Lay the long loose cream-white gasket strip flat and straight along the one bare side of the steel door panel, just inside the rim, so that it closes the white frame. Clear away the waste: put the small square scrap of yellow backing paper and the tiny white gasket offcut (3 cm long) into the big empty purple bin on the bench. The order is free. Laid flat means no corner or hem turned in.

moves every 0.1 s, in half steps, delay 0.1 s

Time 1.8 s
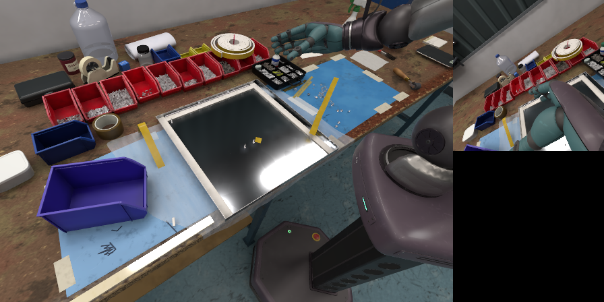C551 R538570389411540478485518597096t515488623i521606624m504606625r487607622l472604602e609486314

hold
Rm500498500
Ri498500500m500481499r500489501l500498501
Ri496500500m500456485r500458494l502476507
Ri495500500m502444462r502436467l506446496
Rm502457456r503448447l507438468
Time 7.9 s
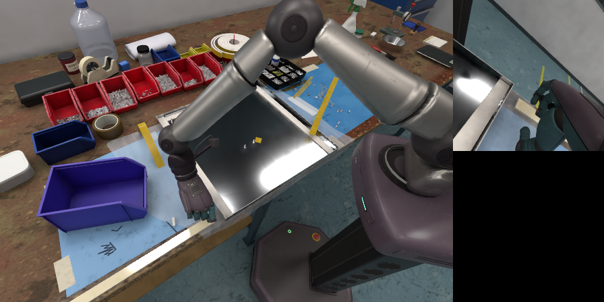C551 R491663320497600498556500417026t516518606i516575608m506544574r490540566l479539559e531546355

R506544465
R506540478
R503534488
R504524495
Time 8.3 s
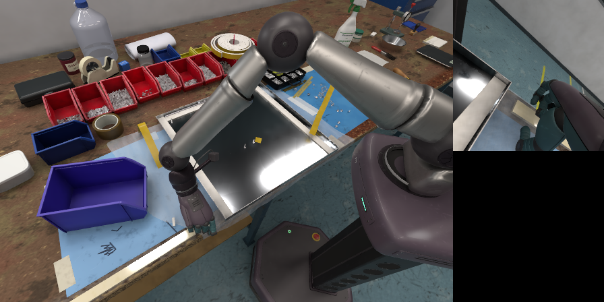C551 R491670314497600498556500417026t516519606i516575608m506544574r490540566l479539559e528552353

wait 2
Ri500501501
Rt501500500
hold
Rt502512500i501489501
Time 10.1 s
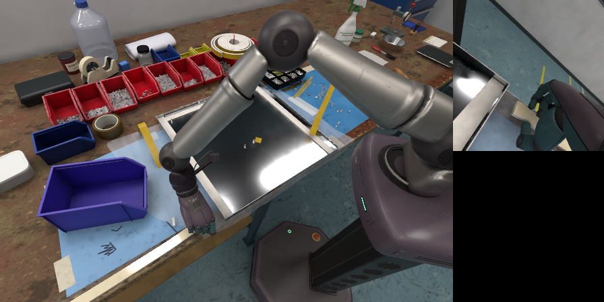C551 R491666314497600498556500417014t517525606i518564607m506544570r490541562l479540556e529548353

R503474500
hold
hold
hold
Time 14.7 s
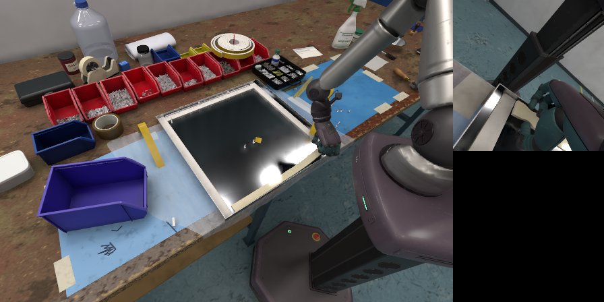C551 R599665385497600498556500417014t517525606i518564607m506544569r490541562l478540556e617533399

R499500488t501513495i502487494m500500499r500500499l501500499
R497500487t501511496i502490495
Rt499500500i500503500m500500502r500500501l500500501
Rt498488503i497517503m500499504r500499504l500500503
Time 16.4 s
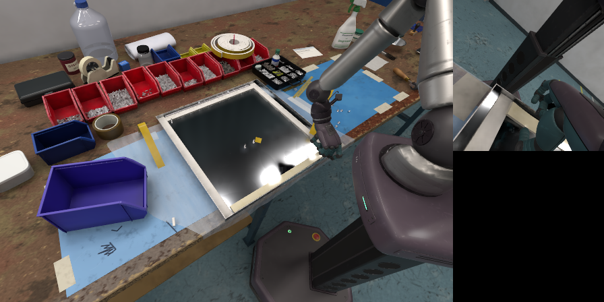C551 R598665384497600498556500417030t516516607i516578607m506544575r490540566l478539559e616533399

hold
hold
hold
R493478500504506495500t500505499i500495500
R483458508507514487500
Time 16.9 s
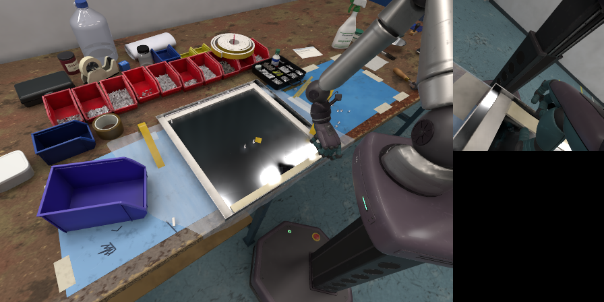C551 R598665384498600499555500417029t516517607i516577607m506544575r490540566l478539559e616533399

R460446520515530473500t500504500i500498500
R442452532521544459500t500504500i500496499m500500499r500500499l501500499
R426464544523556445500t500501500i500499500m500500499l501500500
R420474547521562439500t500503499i501494498l500501499
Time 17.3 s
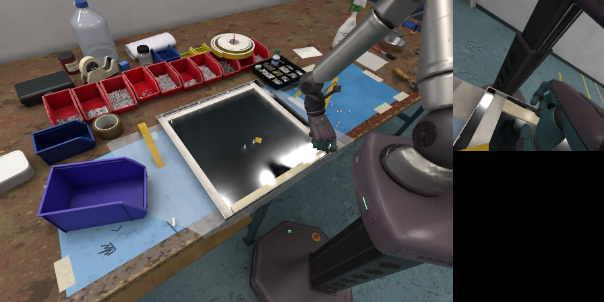C551 R591657388517598506537499407021t516522606i517572607m506544574r490540566l479539559e605529397

R418480548515564438500t501499500i500500501m500500501l500500501
R420482544511568441500m500500501
R424486538504572446500r500500501
R429488532501576452500t500499500i500501500
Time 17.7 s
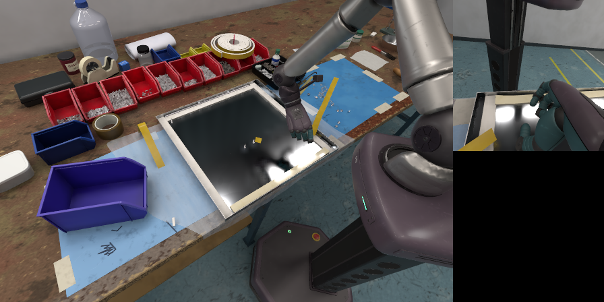C551 R580653396550587500501499400021t517521606i517572608m506544575r490540566l479539560e590536399

R434490523495580461500
R443492514492584470500
R450494503494588482500
R456498496495590491500
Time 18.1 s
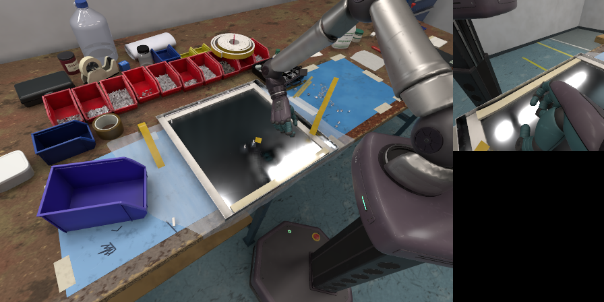C551 R570652398559575472457500410022t517521606i517572608m506544575r490540566l479539560e588545402

R460502490500592500500
R460506488505592506500
R460510490512590509500
R458512494516590511500
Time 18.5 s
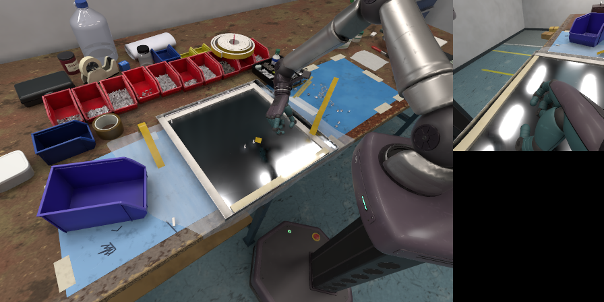C551 R562653396538576448419500441022t517521606i517572608m506544575r490540566l479539560e599544404

R455516497523588510500
R453520498527588509500
R450524501533586507500
R451526502534584504500
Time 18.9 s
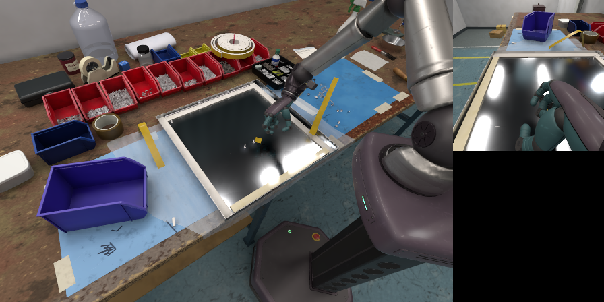C551 R553656396508584447401500485022t517521606i517572608m506544575r490540566l479539560e611539402

R455524504534576502500
R462522504530564497500
R476514501522542496500
R488508497513522497500
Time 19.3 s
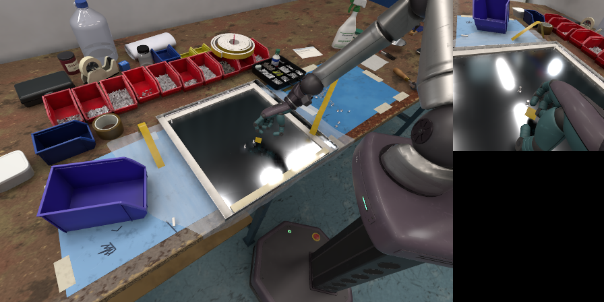C551 R546660397491592461403500522022t517521606i517572608m506544575r490540566l479539560e623540401

hold
hold
R502498499
hold
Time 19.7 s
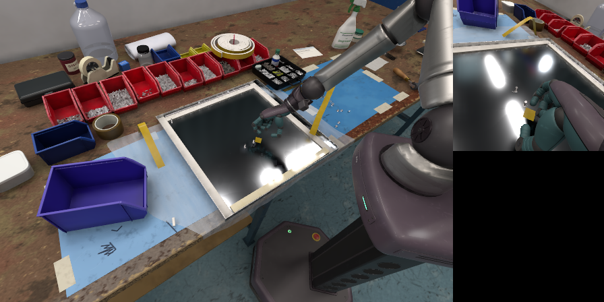C551 R545661397490593464403500526022t517521606i517572608m506544575r490540566l479539560e625541401

hold
R490514503500498500500
R479530509500496500500
R470544513500494500500
R468550514500492500500
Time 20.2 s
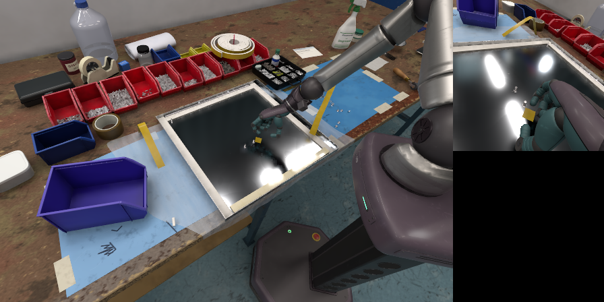C551 R544663398491593463403500525022t517521606i517572608m506544575r490540566l479539560e622544403

R476546511
R486540505
R496526501
hold
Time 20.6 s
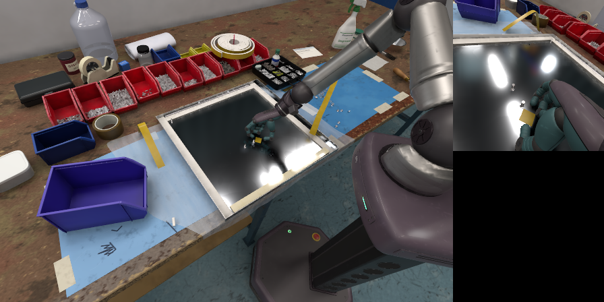C551 R540670400492593463402500522022t517521606i517572608m506544575r490540566l479539560e618550405

hold
Rt500505501i500496501
hold
Ri500496501
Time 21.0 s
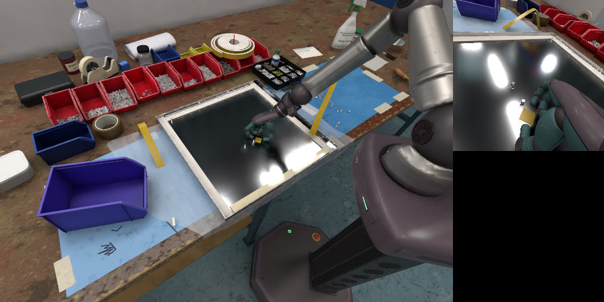C551 R540671401492593463402500522020t518522606i517570607m506544575r490540566l479539560e618550405

Ri500495500
Rt499502500
Rt499502500i500495500
Rt499503500i500496500
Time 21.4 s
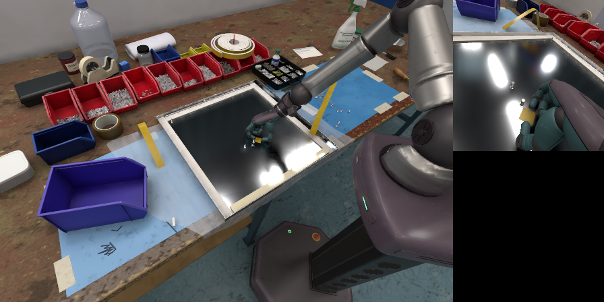C551 R540671401492593463402500522014t518526606i518565607m506544575r490540566l479539560e618550405

Rt499504501i500496501
Rt499504501i500496501
Rt500504501i501496501
Rt500504500i501495500
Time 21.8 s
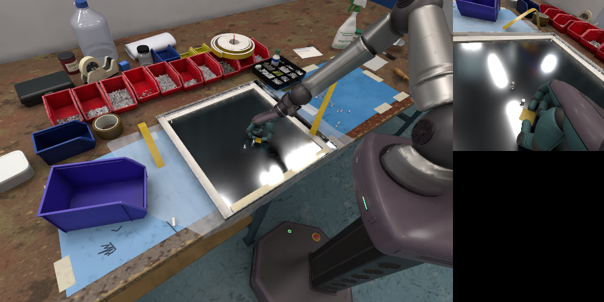C551 R540671401492593463402500522008t518529606i518561608m506544575r490540566l479539560e618550405

Rt500504500i501495500
Rt499500500i500495500
Rt499498500i500496500
Ri500496501
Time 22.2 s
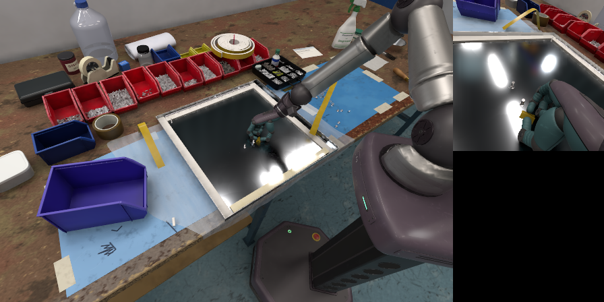C551 R540671400492593463402500522002t518532606i519555607m506544575r490540566l479539560e618551405

Ri500496500
Rt499498501i500496500
Ri500496500
Rt499500501i500500501
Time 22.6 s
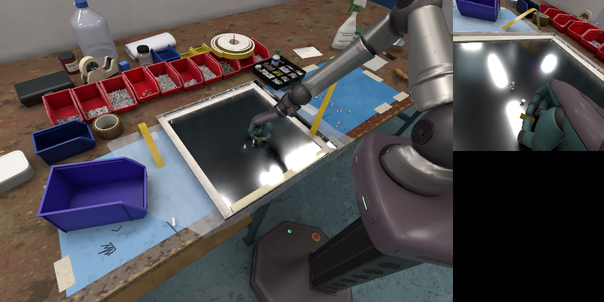C551 R540671400492593463402500522000t518531605i520549607m506544575r490540566l479539560e618551405

Rt500503500i501498499m500500498r500501498l500501498
Rt500504500i501498499m500500497r500500497l501500497
R502494499i500497498
R500480497t499504500i500497499m500500497r500500497l501500497
R500454497i500497498m500500497r500500497
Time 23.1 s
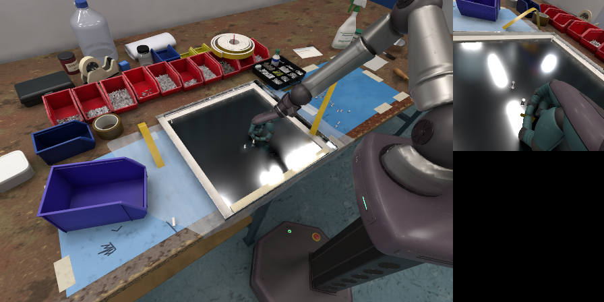C551 R540671401492593463402500522000t518534605i520548607m506544572r491540564l479539557e618550405

R500428497t499502500m500500497l500500498
R500416497i501497498m500500497r499501498l500501498
R500420497
R500444497
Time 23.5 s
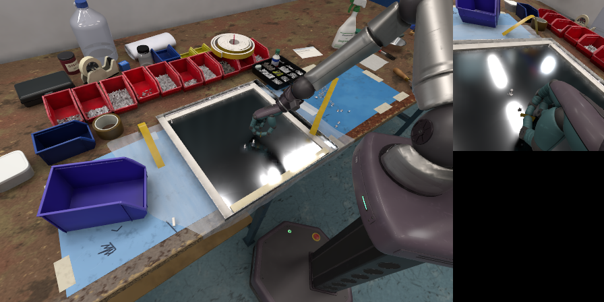C551 R540661401492593463402500522000t518535606i520549607m506544568r490540561l479540555e618539402

R500468497
Rl500500501
Rm500500501
hold
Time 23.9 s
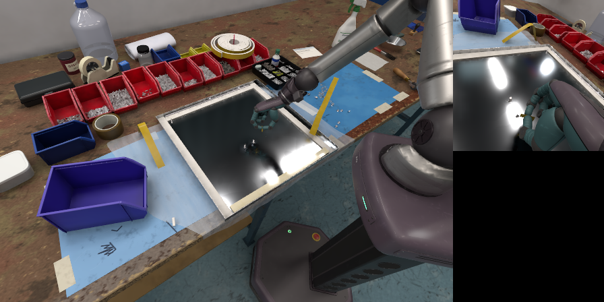C551 R540655400492593463402500522000t518535606i520549607m506544568r490541560l478540555e618536400

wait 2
Re520514503
Re536524505
Re546532505
Re546532505
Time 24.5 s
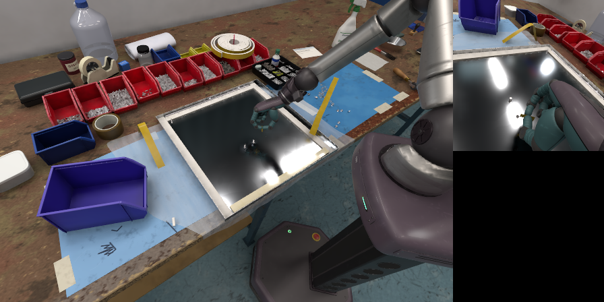C551 R540655400492593463402500522000t518535606i520549607m506544568r490541560l478540555e622538400

Re545532503
Re541536504
Re542534503
R490492493497500502500
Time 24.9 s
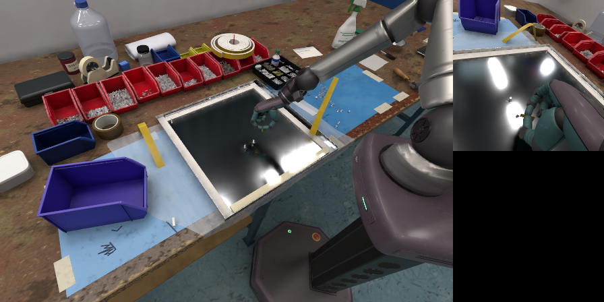C551 R540655400492593463402500522000t518535606i520549607m506544568r490541560l478540555e629543401

R472480484489500506500
R444462467479500511500
R418446452468500514500
R398438442463500518500
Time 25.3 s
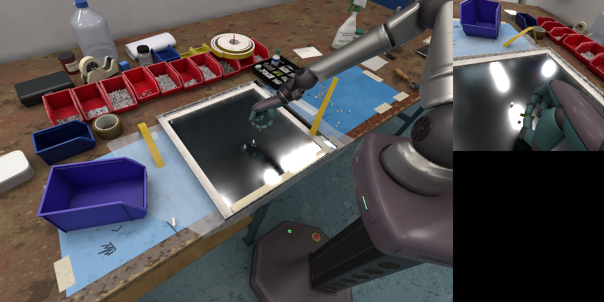C551 R535652398489590457402498522000t518535606i520549607m506544568r490541560l478540555e629547402

R387434435461502518500
R381436430462500519500
R380438429463500518500
R378442427468500517500
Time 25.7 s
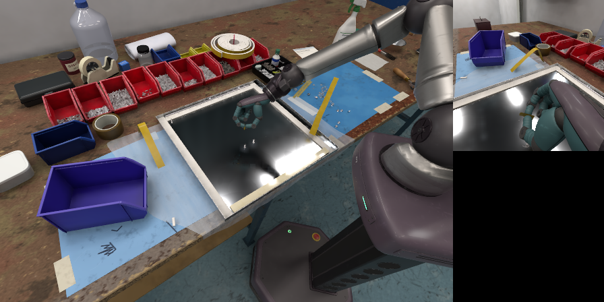C551 R517642387481577440403493523000t518535606i520549607m506544568r490541560l478540555e622552405

R377446425469500516500t500502499
R374452425473500514500
R373460423474500512500
R372466422480502510500
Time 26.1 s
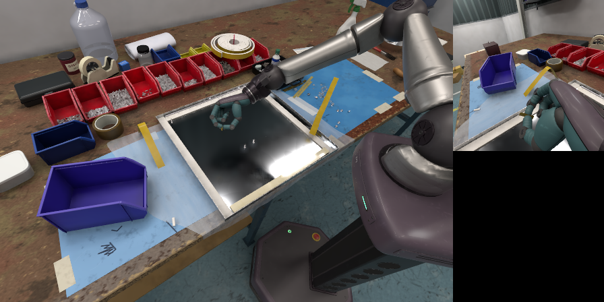C551 R497633376475565428403489524000t518535606i520549607m506544568r490541560l478540555e609559408

R371474420485502509500
R369480419
R369490419495502504500
R368494417500504503500i500496498
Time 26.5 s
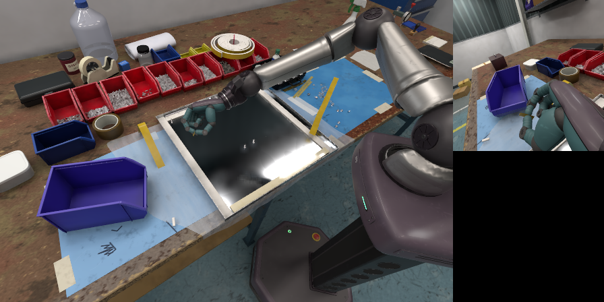C551 R476629364472557423404487525000t518535606i520549607m506544568r490541560l478540555e592565407

R368498417504504505500t500503499i500496497m500500499l500500499
R370502416509504505500m500500498r500501499
R370502416513506507500t500504499i501495497r500501498l500500498
R370506416520506510500m500501498l501501498
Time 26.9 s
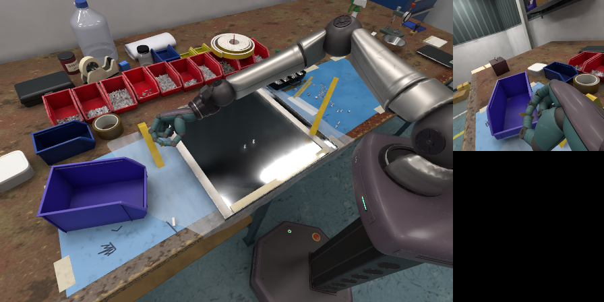C551 R454629351470558424405485526000t518535606i520548607m506544567r490541560l478540554e572569402

R370508416524508512500m500501498r500501498
R370512416531510517500t500504498
R371514415537512519500
R373518413541514521500
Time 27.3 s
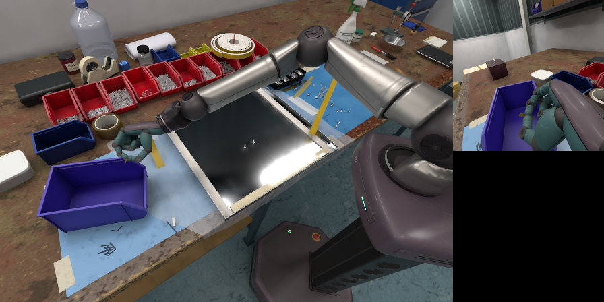C551 R433630338463565433407475527000t518535606i521548608m506545565r490542558l479541552e553574391

R373518413545516523500
R381528417545518523500
R392540424543518523500
R418558442532516518500
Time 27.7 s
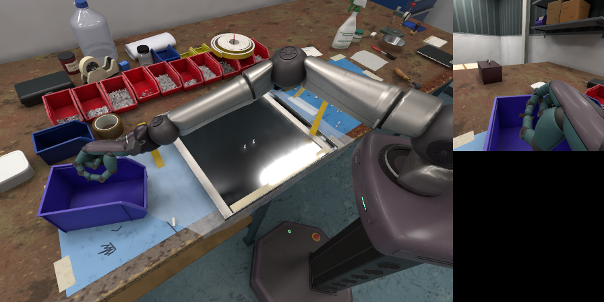C551 R412634326451573453413459526000t518535606i521548608m506545565r490542558l479541552e538582374

R448574465521512511500
R476586485
R493590498505504504500
R501588502t500503499i500497498
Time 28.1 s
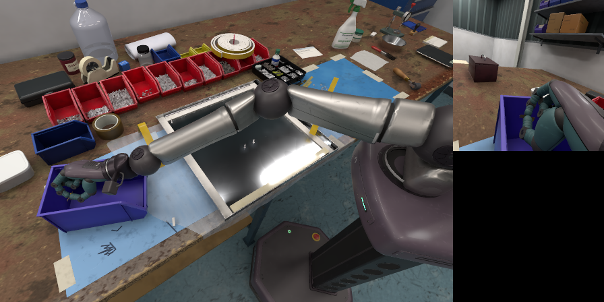C551 R402646320444575465417451526000t518535606i521548607m506545565r490542558l479541552e533596363

R504582502m500499501r500499501l500499501
R504564502t500501499i500499498m500499502
R504538502t500497501i499507500m500499505r500498503l501499504
Rt500493501i498515500m500499507r500497504l500499503
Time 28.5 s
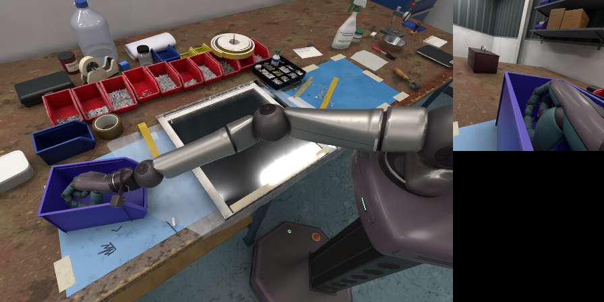C551 R402658320444575465417450526000t518535606i521549607m506544566r490542559l478540553e535608357

Rt499492501i497517501m500500506r500499506
Rm500500505r500500505l500500502
Rl500500502
Rt500500499
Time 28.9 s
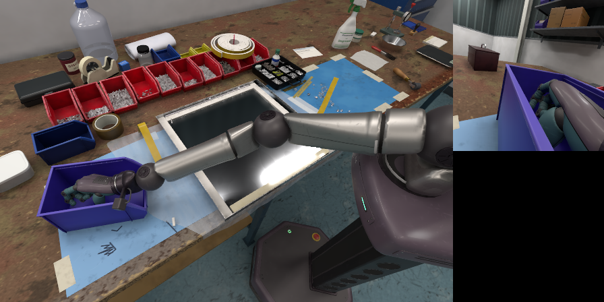C551 R402660320444575465417450526013t517527607i518566608m506543574r490540565l478540557e536609357

Rl500500502
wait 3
Rl501499501
R504496502
R505496504
hold
hold
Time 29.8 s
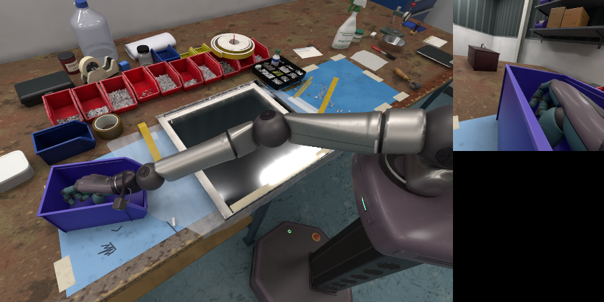C551 R403660321444575465418450526013t517527606i518567608m506543574r490540566l479539560e536609358

hold
R503492500t500501500i500498500
R503472500t500502500i500498499m500500499l500500499
R503444500t500504499i500496498m500500497r500500497l500500498
